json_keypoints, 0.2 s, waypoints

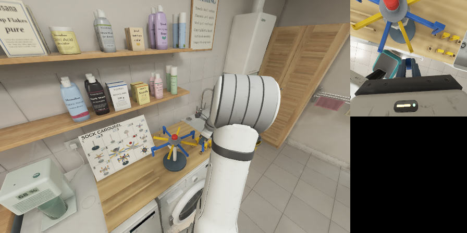R 447 -243 1150, 24 15 -96, 58 -82 1, 13. Base. Camera 6 114 1658, 78 -34 -52, -40 -92 0
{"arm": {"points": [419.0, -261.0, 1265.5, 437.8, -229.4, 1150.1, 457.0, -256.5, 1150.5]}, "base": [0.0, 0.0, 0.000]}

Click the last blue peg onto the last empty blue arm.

{"arm": {"points": [388.2, -201.2, 1270.1, 420.9, -181.3, 1155.9, 427.1, -200.7, 1156.2]}}
